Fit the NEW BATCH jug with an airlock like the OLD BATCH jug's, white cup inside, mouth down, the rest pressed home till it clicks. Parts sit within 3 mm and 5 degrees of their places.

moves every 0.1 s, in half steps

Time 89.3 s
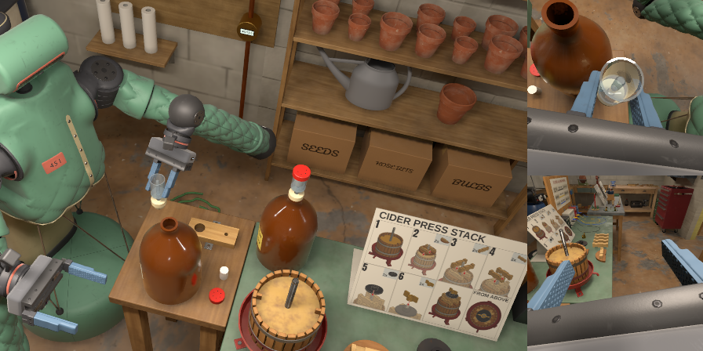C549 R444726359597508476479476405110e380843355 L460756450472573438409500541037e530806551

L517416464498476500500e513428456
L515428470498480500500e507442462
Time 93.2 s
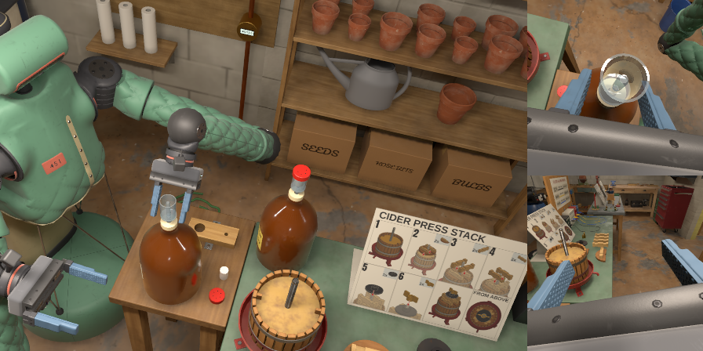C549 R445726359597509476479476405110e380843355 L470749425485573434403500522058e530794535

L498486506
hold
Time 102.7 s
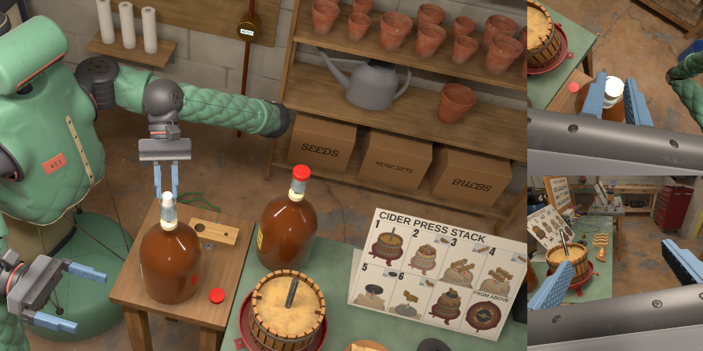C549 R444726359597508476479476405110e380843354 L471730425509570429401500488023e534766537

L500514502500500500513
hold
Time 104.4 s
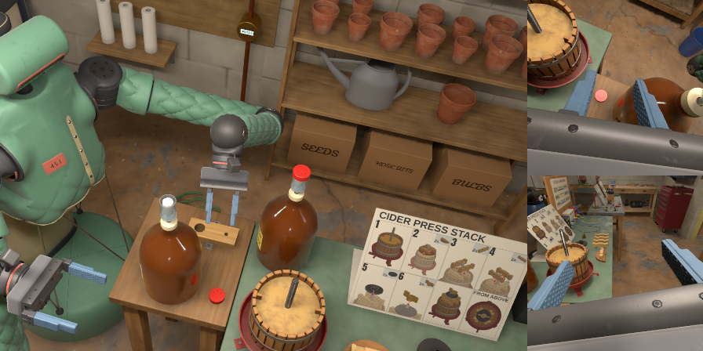C549 R444726359597508476479476405110e380843354 L501752425497567426400500504046e533795560

L528608495496514500500
L518610495496514502500
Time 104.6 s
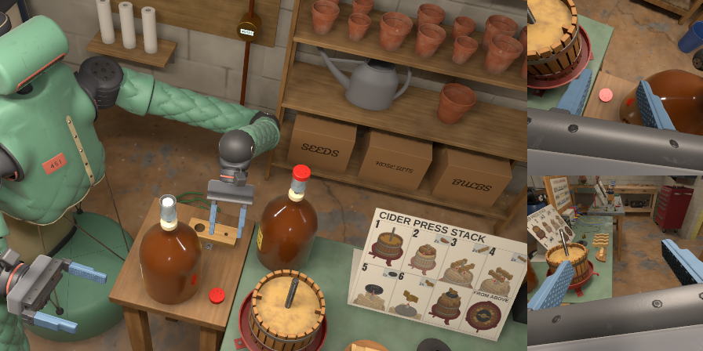C549 R444726359597508476479476405110e380843354 L505764425493566425400500509057e531804565

L510610492496512502500
L502608490496512500500
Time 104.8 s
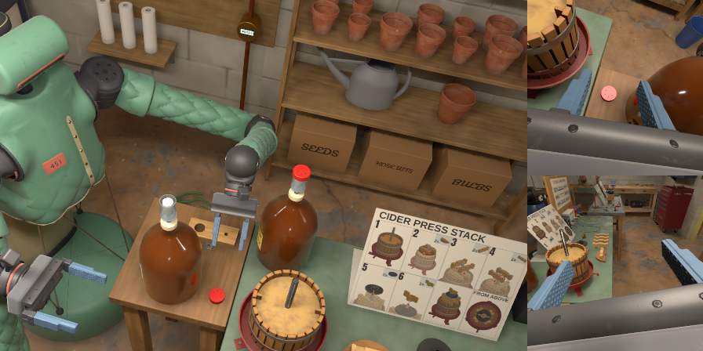C549 R444726359597508476479476405110e380843354 L507778423488564425401499515057e528812568

L496606488496512500500e465578519
L492598488496512500500
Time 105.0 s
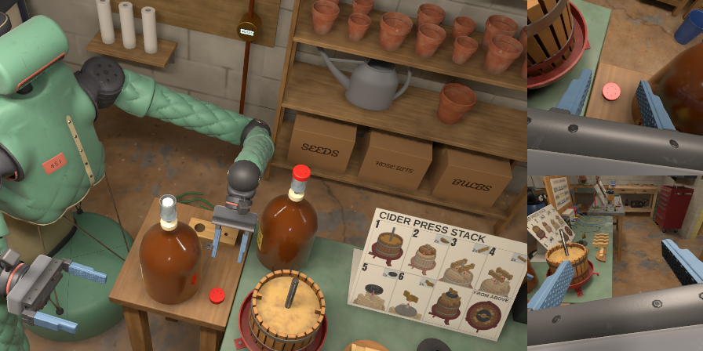C549 R444726359597508476479476405110e380843355 L506790422484563424402500520057e525820570

L488588488496510500500
L486578490498508500500
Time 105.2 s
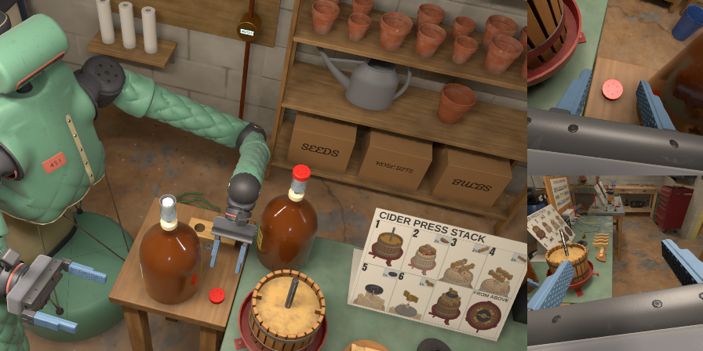C549 R444726359597508476479476405110e379843355 L505800420481562424403500524057e522826572

L486562490498506500500
L488550492498504500500
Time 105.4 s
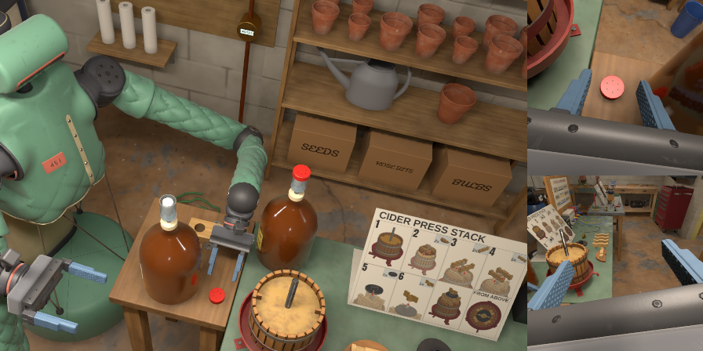C549 R444726359597508476479476405110e379843355 L504807419480562424403500526057e520830573

L490538494
L494520498
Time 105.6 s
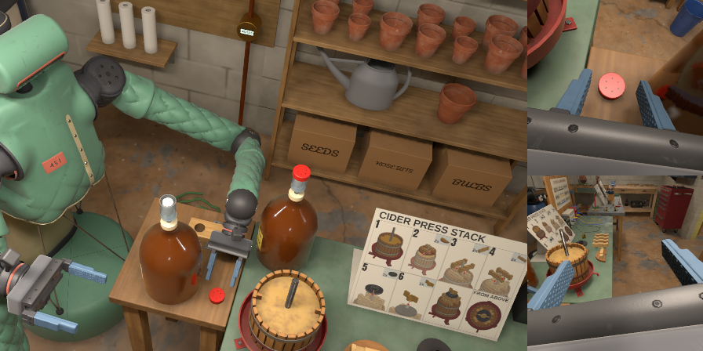C549 R444726359597508476479476405110e379843355 L503812418479562424404500527057e518832573

hold
hold
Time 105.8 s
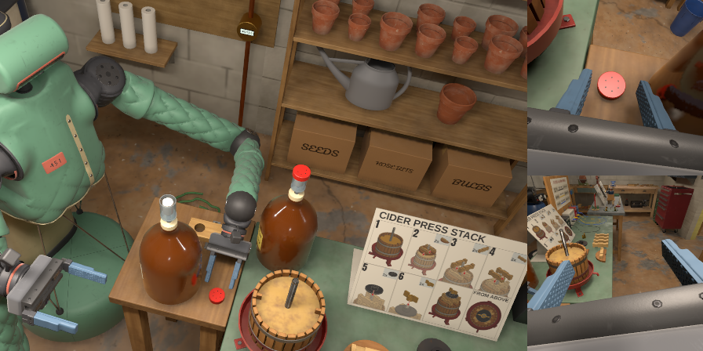C549 R444726359597508476479476405110e379843355 L503813418479562424404500527057e518833573

hold
L496506494
L494516486
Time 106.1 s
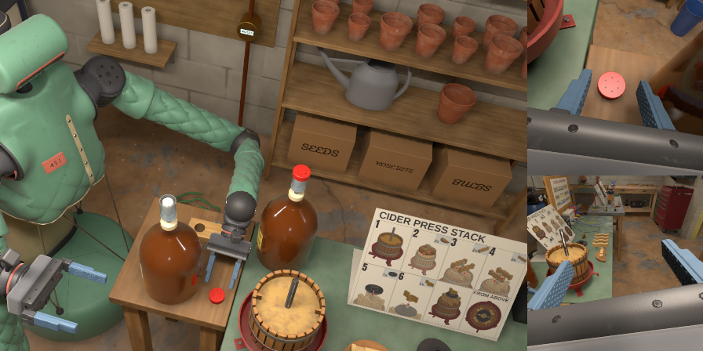C549 R444726359597508476479476405110e379843355 L503813418479562424404500527057e518833573

L494526484
L496526488
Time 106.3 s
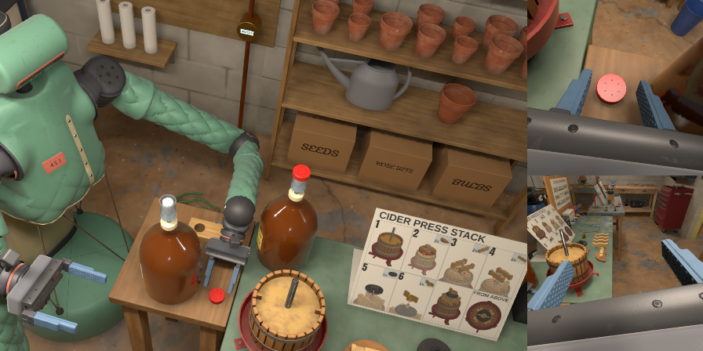C549 R444726359597508476479476405110e379843355 L502816415479562424404500527057e517835571

L496524494500500500500
L496522498
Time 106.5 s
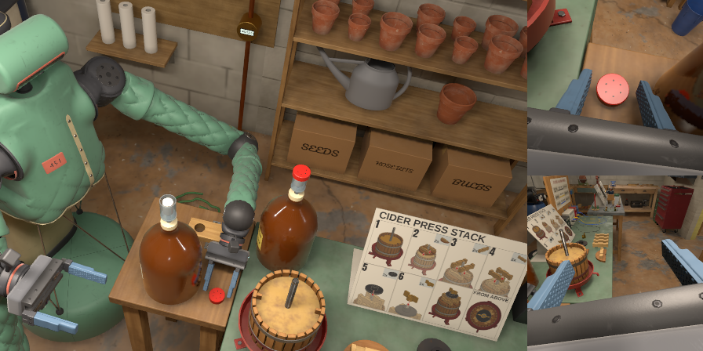C549 R444726359597508476479476405110e379843355 L502819414479562424404500527057e516836571

L498518502
L500514502
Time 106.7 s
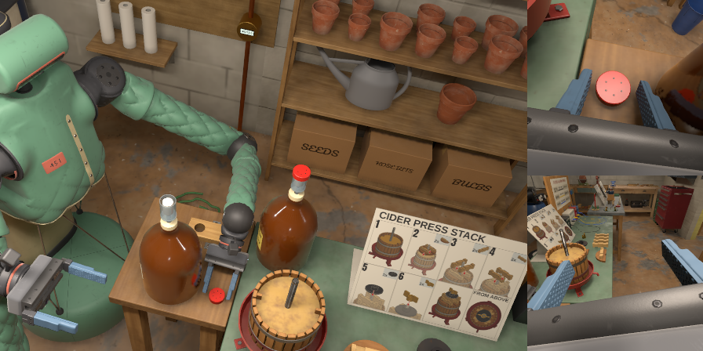C549 R444726359597508476479476405110e379843355 L502821414479562424404500527057e516837571

hold
hold
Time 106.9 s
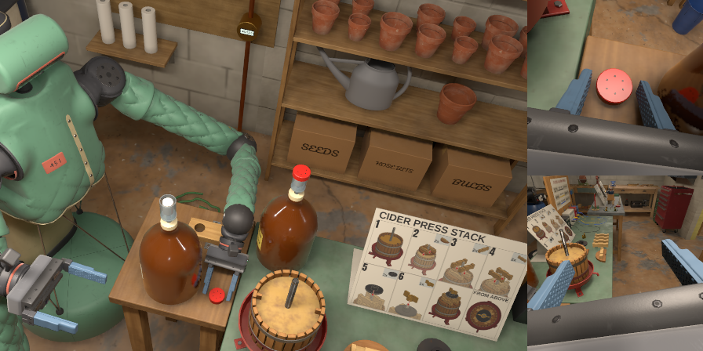C549 R444726359597508476479476405110e379843355 L502823414479562424404500527057e515837571

L500496502500500500460
L500496502500500500460
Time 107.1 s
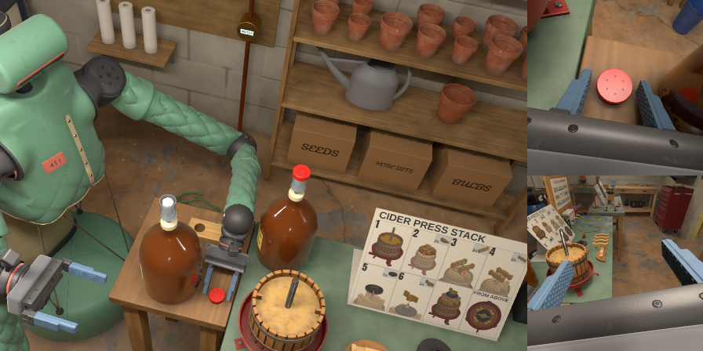C549 R444726359597508476479476405110e379843355 L502823414479562424404500527057e516837571

L498496502500500500460
L498498502500500500460
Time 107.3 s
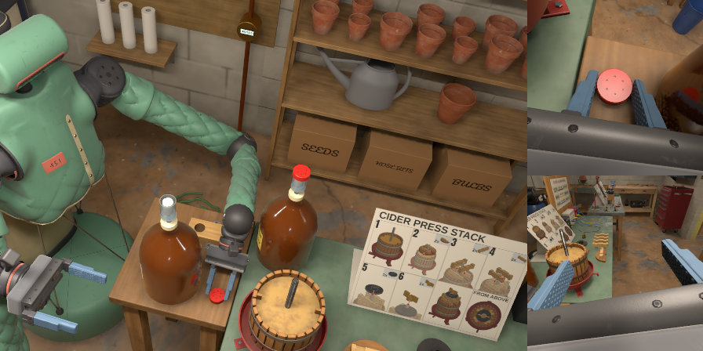C549 R444726359597508476479476405110e379843355 L502823414479562424404500527043e516837571

L500498502500500500490
L500496502500500500490
L500496502500500500490
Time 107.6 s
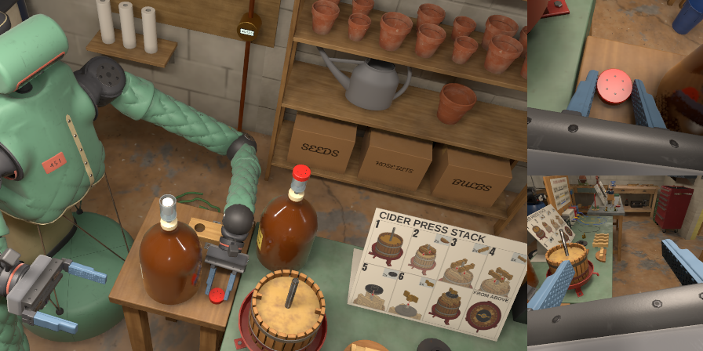C549 R444726359597508476479476405110e379843355 L502823414479562425404500527042e516837571

hold
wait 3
L500478504
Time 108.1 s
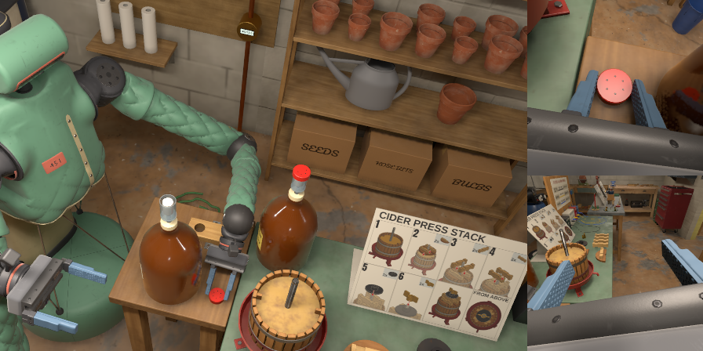C549 R444726359597508476479476405110e379843355 L502823414479562425404500527042e516837571

L502458504498498500500
L506438504500494500500
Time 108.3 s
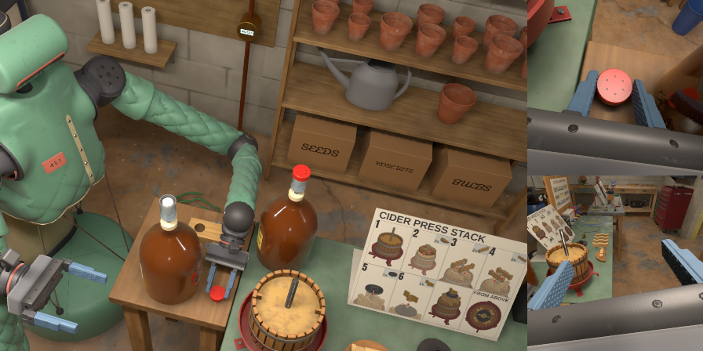C549 R444726359597508476479476405110e379843355 L502819414479562424404500526042e517836571

L508428506500492500500
L512412506500490500500
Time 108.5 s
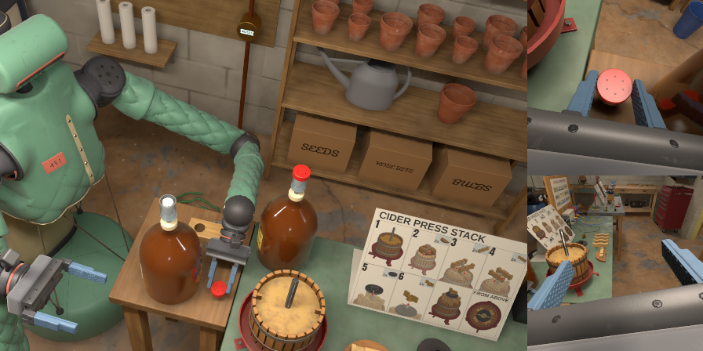C549 R444726359597508476479476405110e379843355 L503811414481562424403500524042e519832569

L514410508500490500500
L516398510500488500500
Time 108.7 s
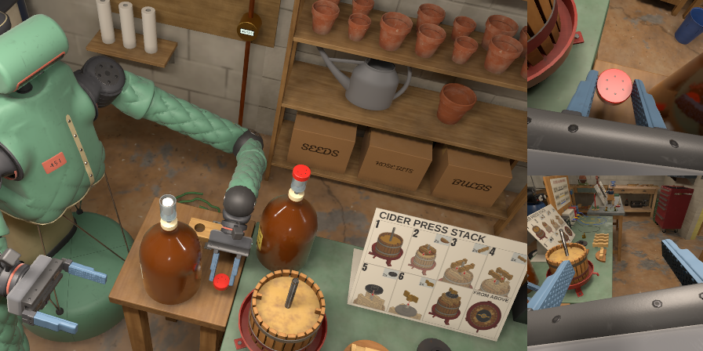C549 R444726359597508476479476405110e379843355 L505802415484562423402500520042e521828568

L514394512500488500500
L510386514500486500500
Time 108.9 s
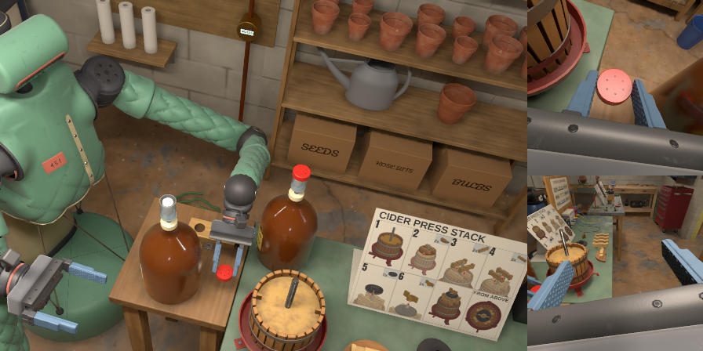C549 R444726359597508476479476405110e379843355 L506791416488562423401500515042e524822566

L504390514500486500500
L500388512498486500500
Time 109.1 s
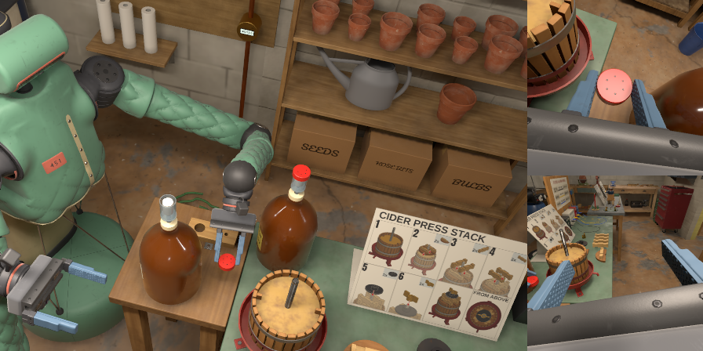C549 R444726359597508476479476405110e379843355 L507783417491562422401500511042e527815563

L496388512498488500500
L490390512500488498500
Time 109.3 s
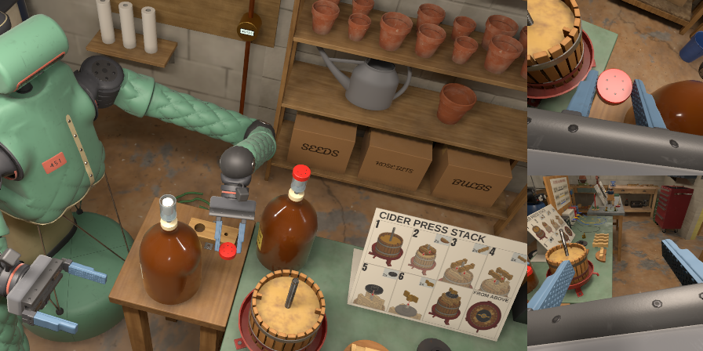C549 R444726359597508476479476405110e379843355 L507768419496562421400500505042e529808560

L486390514500488500500
L482388513500488500500
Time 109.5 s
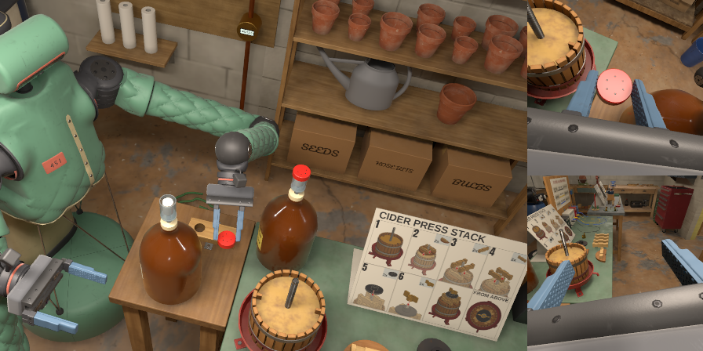C549 R444726359597508476479476405110e379843355 L505757420499562421400500501042e532801557

L480396511500492500500
L476406509
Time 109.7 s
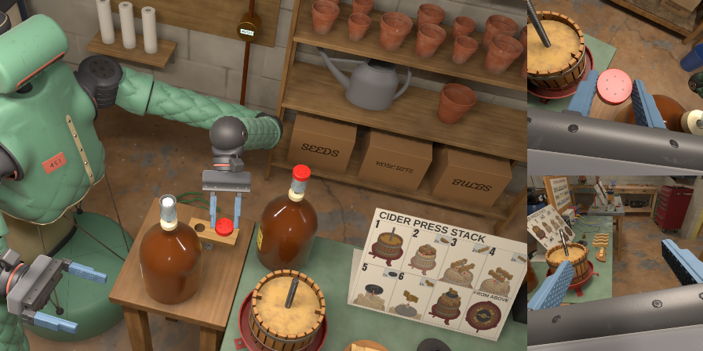C549 R444726359597508476479476405110e379843355 L504749420502562422400500498042e533793554

L476412509
L478424507
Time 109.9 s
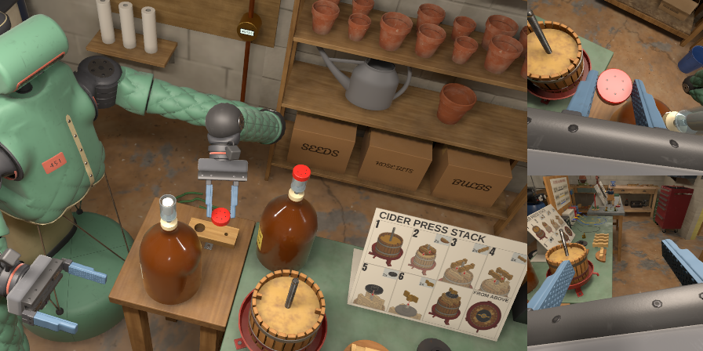C549 R444726359597508476479476405110e379843355 L501737421502562422400500497042e534786551

L480434507e501466470
L482448507
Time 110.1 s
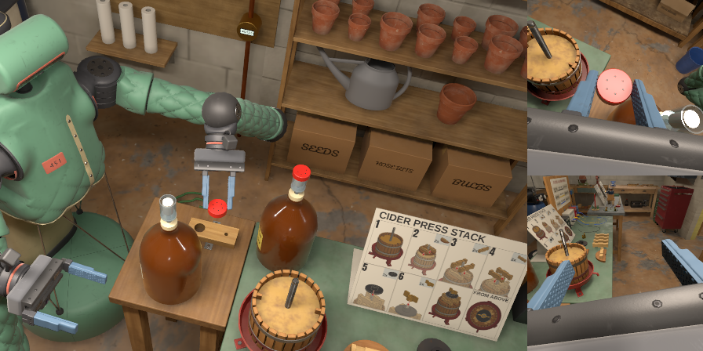C549 R444726359597508476479476405110e379843355 L498730422502562422400500497042e535781548

L488460506
L492476504
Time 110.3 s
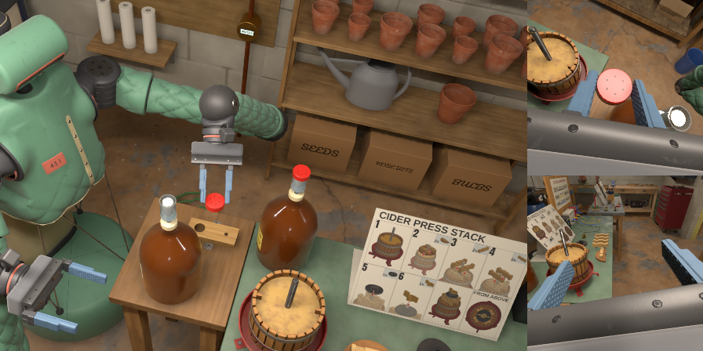C549 R444726359597508476479476405110e380843355 L497727422502562422400500497042e535779546

L496488504
hold
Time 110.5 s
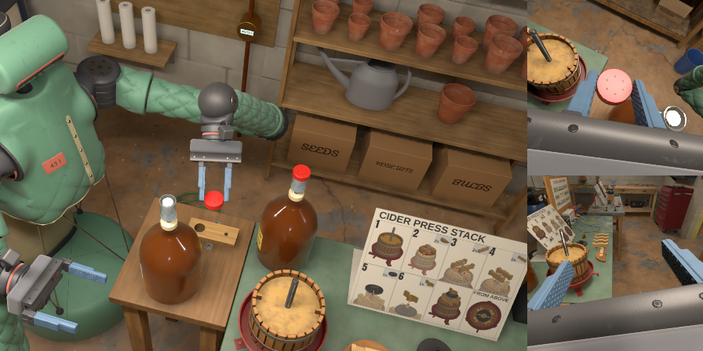C549 R444726359597508476479476405110e380843355 L497725422502562422400500497042e535778546

hold
L482498505
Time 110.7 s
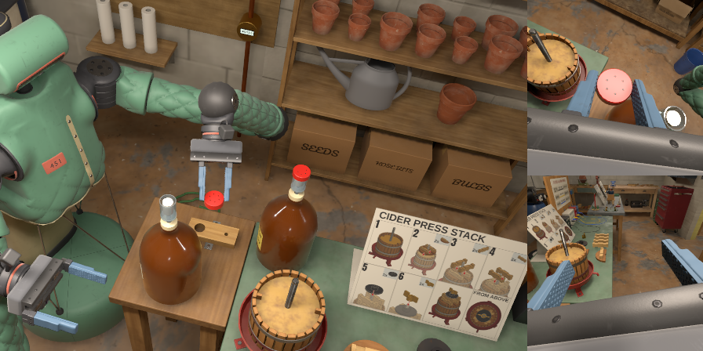C549 R444726359597508476479476405110e380843355 L497725422502562422400500497042e535778546

L466498509
L454498511
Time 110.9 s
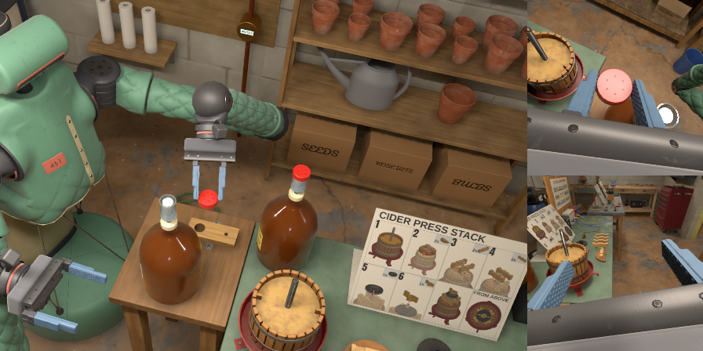C549 R444726359597508476479476405110e380843355 L492725423502562421400500497042e535777545

L450498511
L448498510
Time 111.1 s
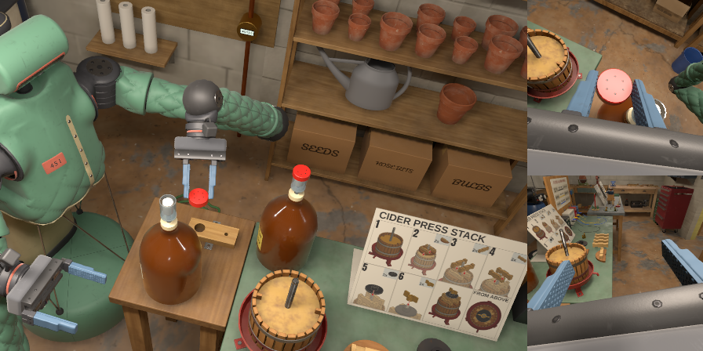C549 R444726359597508476479476405110e380843355 L487725423502562422400500497042e535776544

L448498510
L450498511
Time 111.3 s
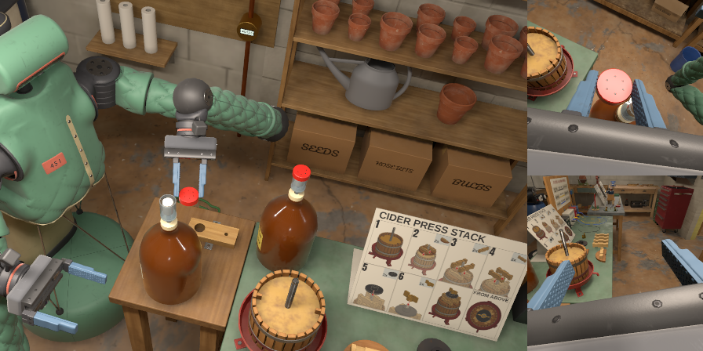C549 R444726359597508476479476405110e380843355 L482725424502562422400500497042e534775542

L454500511500500500500
L458502511
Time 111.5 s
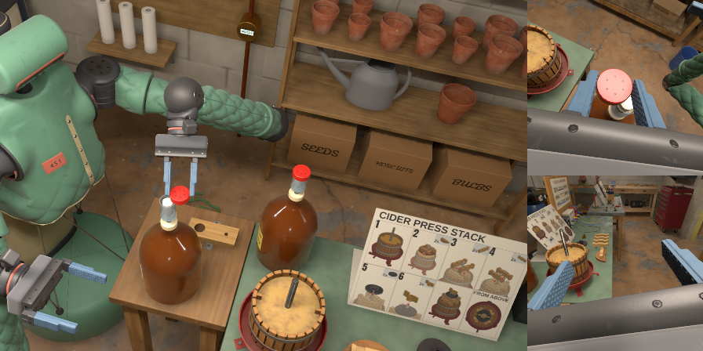C549 R444726359597508476479476405110e380843355 L477726425502562422400500497042e534774540

L462506511
L468510509
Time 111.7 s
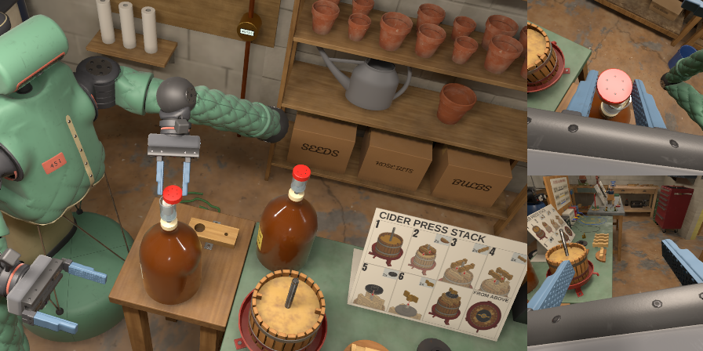C549 R444726359597508476479476405110e380843355 L473727425502562422400500497042e534774539

L478514507
L486518506
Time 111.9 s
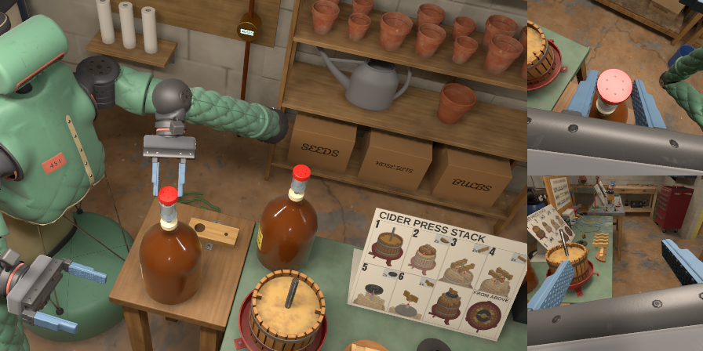C549 R444726359597508476479476405110e380843355 L471729426502562422400500497042e534774539

L494520504
L498518502
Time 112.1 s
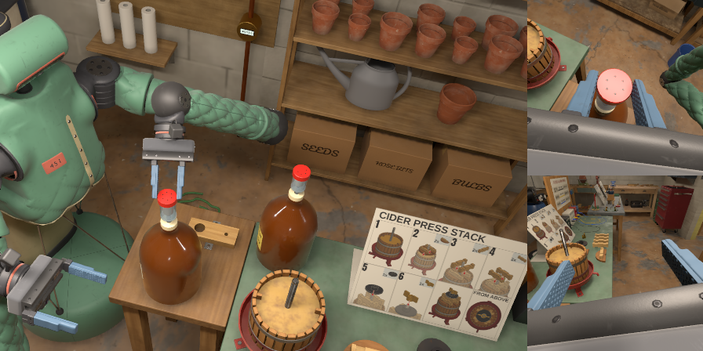C549 R444726359597508476479476405110e380843355 L471731426502562422400500497042e534776539

L500516502
L500514502
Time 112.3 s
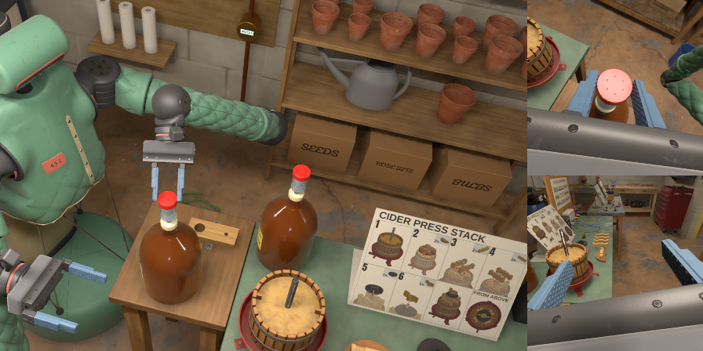C549 R444726359597508476479476405110e380843355 L471733426502562422400500497042e534777540

L500512502
L498510502
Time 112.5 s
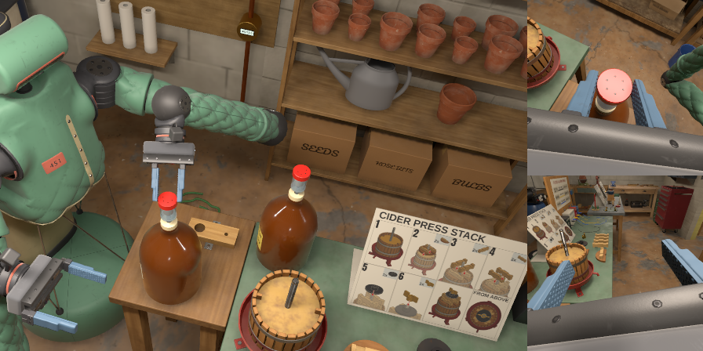C549 R444725359597508476479476405110e380843355 L471733426502561421400500497042e534778540

L498510500502500500522
hold
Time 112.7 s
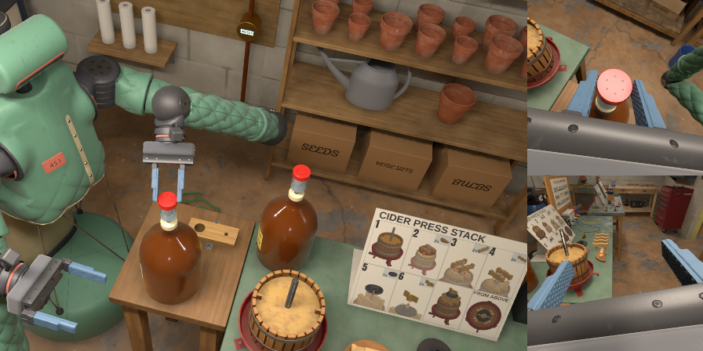C549 R444726359597508476479476405110e379843355 L471733426503561421400500497042e534779540

L500510500
hold
